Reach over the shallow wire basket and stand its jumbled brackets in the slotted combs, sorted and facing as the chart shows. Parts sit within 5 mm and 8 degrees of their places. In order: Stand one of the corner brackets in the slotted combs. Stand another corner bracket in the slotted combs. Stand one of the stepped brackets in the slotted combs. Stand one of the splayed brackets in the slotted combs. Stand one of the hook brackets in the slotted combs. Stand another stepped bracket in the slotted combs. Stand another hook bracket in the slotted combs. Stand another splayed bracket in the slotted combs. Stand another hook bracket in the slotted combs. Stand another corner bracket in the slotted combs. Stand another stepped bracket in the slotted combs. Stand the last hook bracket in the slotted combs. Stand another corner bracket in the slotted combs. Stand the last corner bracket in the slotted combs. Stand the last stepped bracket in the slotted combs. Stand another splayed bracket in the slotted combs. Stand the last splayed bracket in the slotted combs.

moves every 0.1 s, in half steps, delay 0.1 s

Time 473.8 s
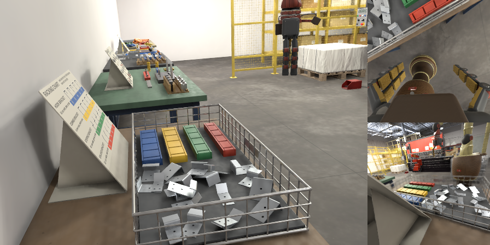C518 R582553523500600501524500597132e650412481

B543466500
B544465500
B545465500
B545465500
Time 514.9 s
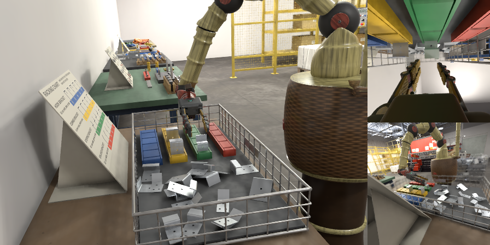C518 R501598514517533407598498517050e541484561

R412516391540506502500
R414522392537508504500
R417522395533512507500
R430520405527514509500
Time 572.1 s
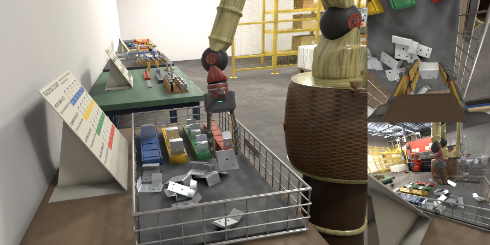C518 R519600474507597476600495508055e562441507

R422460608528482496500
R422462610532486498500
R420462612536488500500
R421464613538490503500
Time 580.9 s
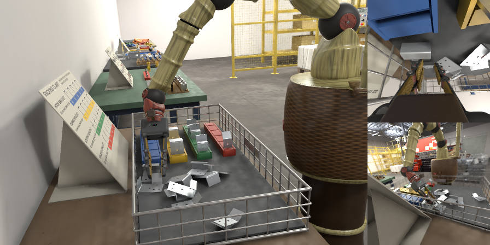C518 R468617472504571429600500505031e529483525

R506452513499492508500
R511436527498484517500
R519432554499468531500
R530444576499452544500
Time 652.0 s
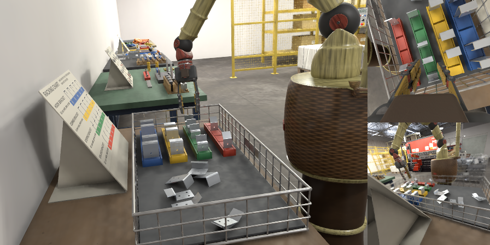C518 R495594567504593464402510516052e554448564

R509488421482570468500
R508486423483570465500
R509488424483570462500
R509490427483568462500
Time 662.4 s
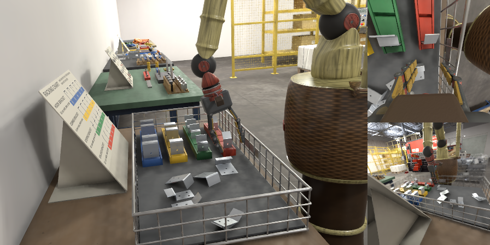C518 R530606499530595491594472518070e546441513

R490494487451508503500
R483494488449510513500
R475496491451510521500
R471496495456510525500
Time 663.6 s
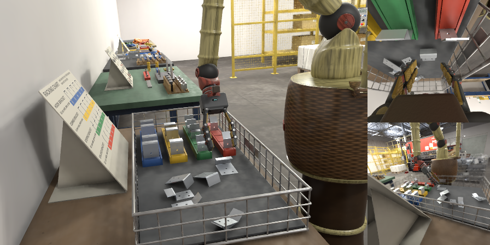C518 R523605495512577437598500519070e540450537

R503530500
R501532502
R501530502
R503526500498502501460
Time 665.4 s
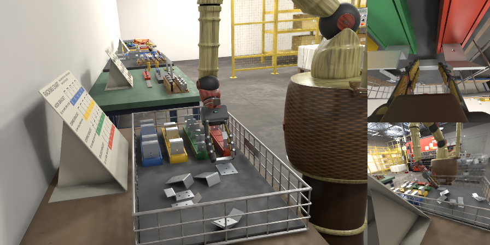C518 R523616495512577437598500519055e534460538

R492452503496494508500
R482432509494486515500
R458430518488470530500
R437442527482456545500
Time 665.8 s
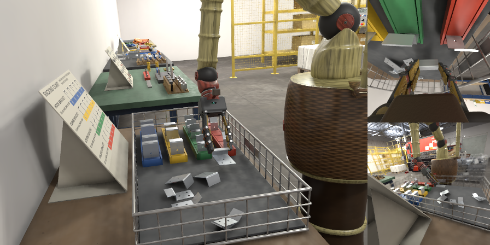C518 R520606496510576436596509526055e538453538

R426452533481450553500
R428454534483450556500
R432454533485450558500
R435456534486450557500
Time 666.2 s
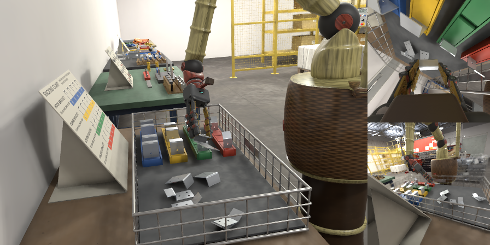C518 R504596502507571430569548554055e540450544

R438458534486450557500
R439460538489452557500
R440462540489452557500
R441462542489450557500
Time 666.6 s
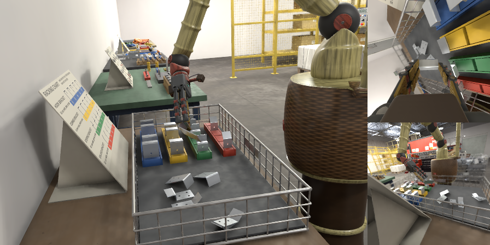C518 R490588510505566425520572566055e540452549

R442468543490450559500
R445474543490452559500
R446478545490452559500
R448480547493452559500
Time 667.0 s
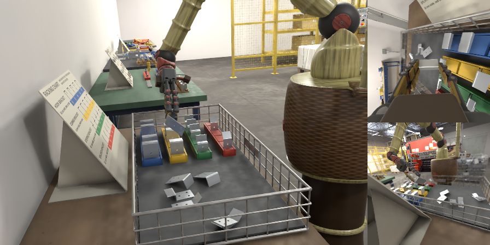C518 R477583519507563423464574557055e538456554

R450484547493452559500
R452484548493452559500
R454490552495450558500
R454496552495450558500
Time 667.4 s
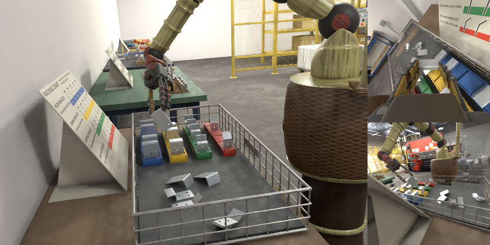C518 R466580529509562422420551531055e535464559

R457512552495450558500
R458530553495452555500
R466554544496460547500
R478570533497470535500
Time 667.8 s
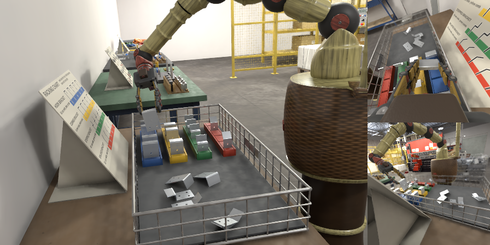C518 R456584540513564424401514495055e530477564

R489556519497482522500
R495532509500492513500
hold
R503498500501500502500
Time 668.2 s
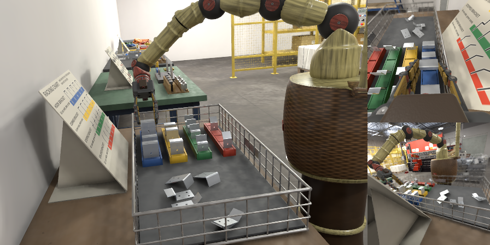C518 R453595544513564425401500483055e527490567

hold
hold
hold
hold
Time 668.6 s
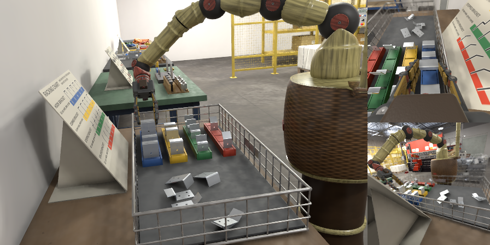C518 R453595544513565425401500483055e527490567

R503502498
R503510498
R503516498
R503518500500500500500
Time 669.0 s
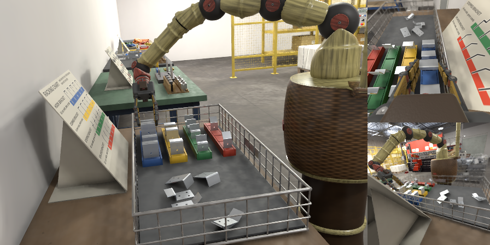C518 R453597544513565425401500483055e527491567

R503522500
R503524500
R503520500
R503516500
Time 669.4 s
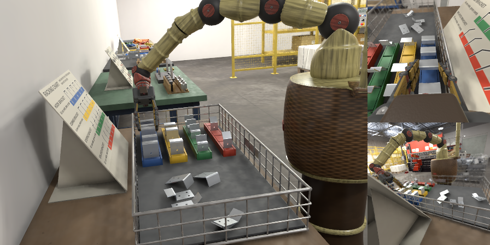C518 R453603544513565425402500483055e526496567

hold
R503498500
hold
hold
R504498499500500500511
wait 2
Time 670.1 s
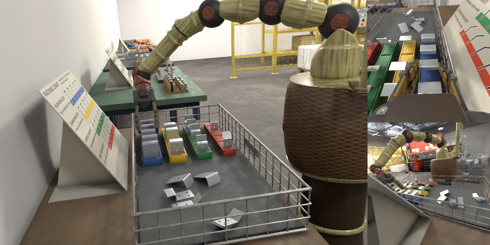C518 R453604544513565425401500483055e525498567

hold
hold
hold
hold
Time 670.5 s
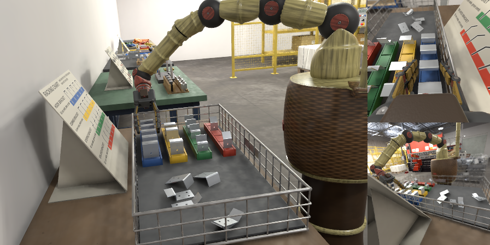C518 R453605543513565425401500483067e525498567

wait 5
R502494499
hold
hold
hold
R504488499
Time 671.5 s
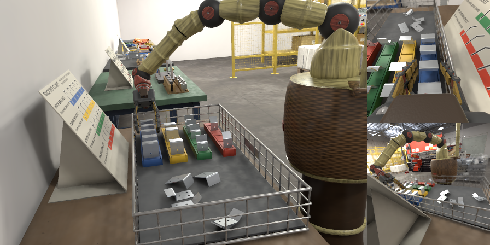C518 R453604543513565425401500483067e525498567

R506476498503500500500
R510450490506498495500
R520434474514494489497
R545444441533488477500
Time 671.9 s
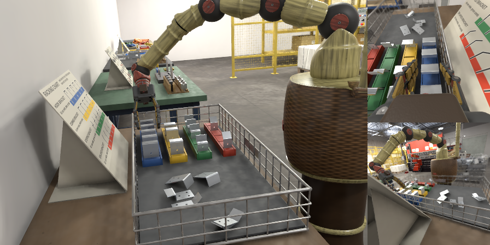C518 R454598542515567427402503482067e526493566

R570468409553482463500
R587488391567480465500
R589496394576476473500
R591498400578474486500
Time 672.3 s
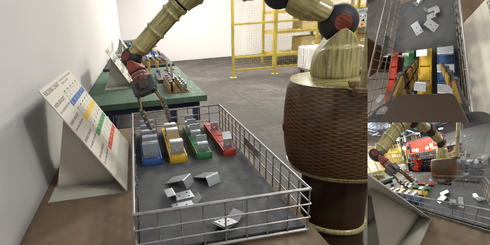C518 R469593523538584460408531478064e527473545

R588502402576472499500
R585510402571468515500
R582518397565462528500
R577524391554460539500
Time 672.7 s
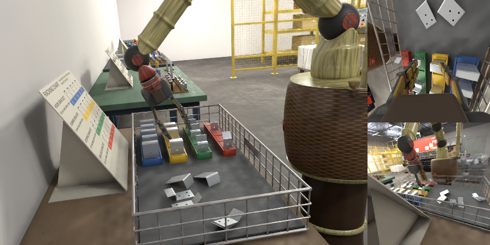C518 R487595502536592516410539479064e535458513

R570528386539458546500
R569530384522456547500
R569528384509456544500
R565524395500460536500
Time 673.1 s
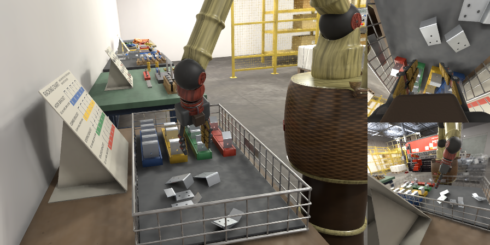C518 R502601478496590544411516458064e552452483

R557520414494466525500
R539514443493478513500
R522506470493488508500
R510500490
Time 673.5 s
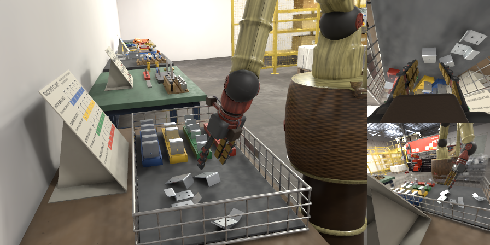C518 R512605461472588538420501440064e566451470

R504498499
hold
hold
R501506502
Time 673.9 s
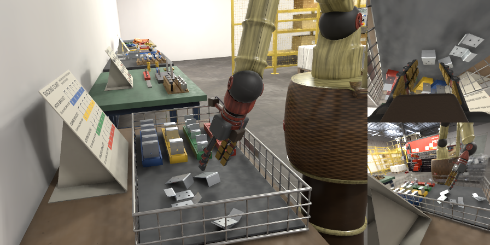C518 R512606460471588537421500439064e567451469

R501518502
R502528503
R502532503
R501532502
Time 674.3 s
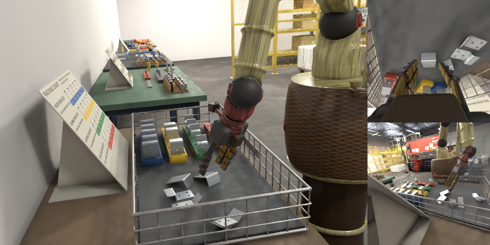C518 R512610461472588537421500439064e566454468

R501526502500498500460
R502518503500498500460
R501508502498500501460
hold
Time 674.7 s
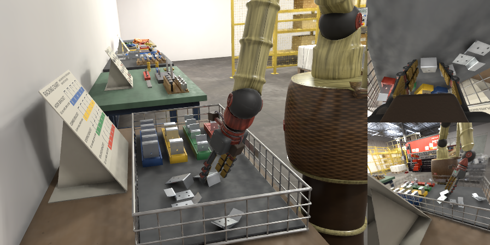C518 R512616461471588537421500439063e564459466

R503498500500500500460
R503496500500500500460
R503496500500500500460
R502498503500500500490
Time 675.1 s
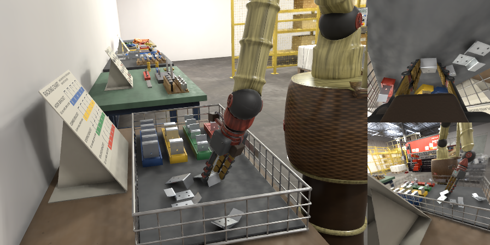C518 R512616461471588537421500439048e563459466

R502498503500500500490
R502496503500500500490
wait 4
R503488500
R501476502498502501500
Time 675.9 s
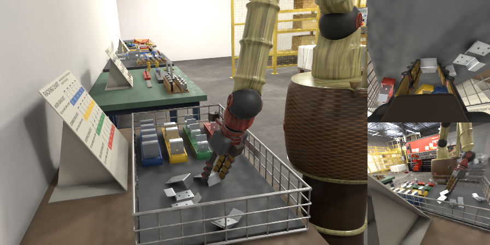C518 R512616461472588537421500439047e563459466

R496450511497510505500
R489430524495522509500
R477430549491542517500
R465442569487562526500
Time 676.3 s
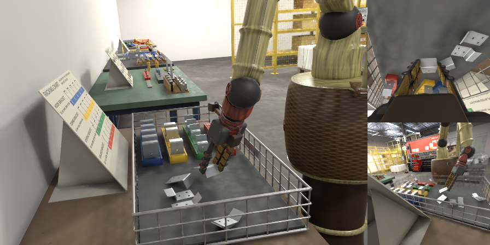C518 R511608463471588537417496445047e566452470

R460454578485572530500
R458454579485572532500
R462454581485572532500
R465452581486570534500
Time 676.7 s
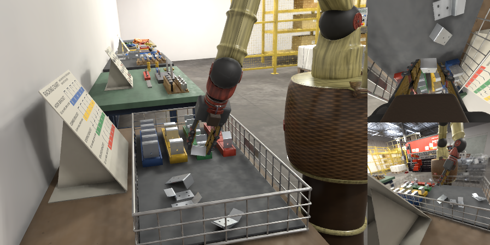C518 R502597478473587540404474493047e564446482

R466454583486570534500
R466458583487570536500
R466466583489572534500e481496538
R467474584489570534500e476502537
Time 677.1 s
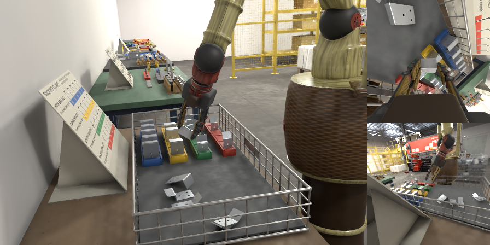C518 R494588496474586544423454544047e563441493

R466482586489570537500e476506537
R470488588489570537500
R473486588490570539500
R474486590490568539500
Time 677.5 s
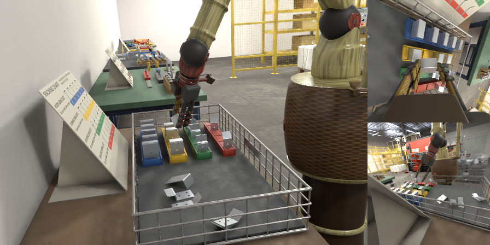C518 R486585514477584549470446579047e560441502

R475486588491568540500
R475488588491568540500
R477490590494568541500
R478492591494568541500
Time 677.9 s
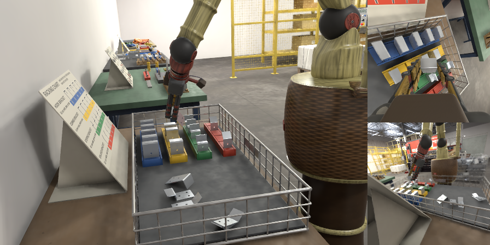C518 R480583533480582553528453584047e557443512

R481494592494568543500
R482496593494568543500
R485502594495566542500
R487516590497564541500
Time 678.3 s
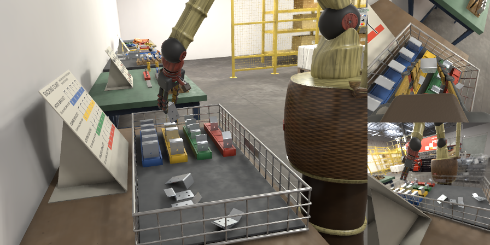C518 R475583552484580558577473558047e554447521

R489544573499552537500
R493564552501538527500
R498556530501522517500
R500532513
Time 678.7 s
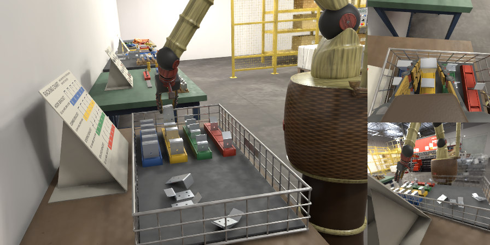C518 R472591568488578562597496523047e548457527

R502510503500502503500
hold
hold
hold
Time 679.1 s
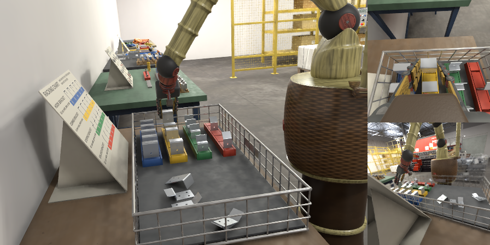C518 R471596570489577562598500518047e547461528

hold
hold
hold
R502498503
hold
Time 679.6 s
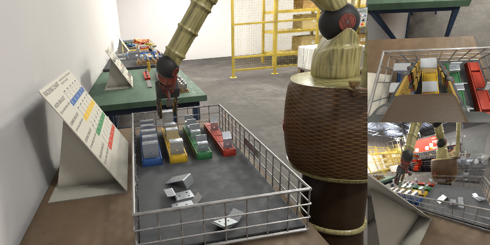C518 R471596570489577562598500518047e547461528

hold
hold
hold
R504500499
R506506498501500502500
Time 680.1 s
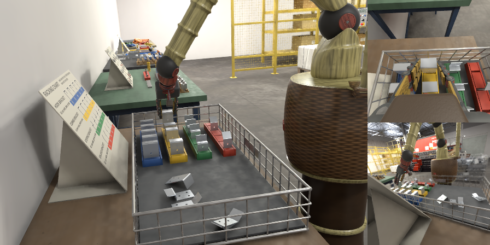C518 R471596570489577562598500518047e547461528

R504512499
R503518500
R503522500
R503526500
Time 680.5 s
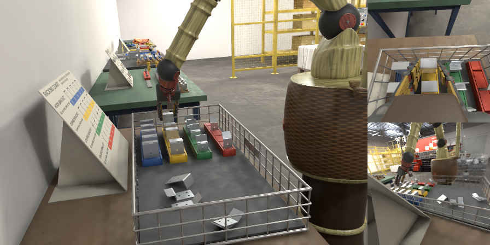C518 R472599570488577563598500518047e546464528

R503522500
R503516500
hold
hold
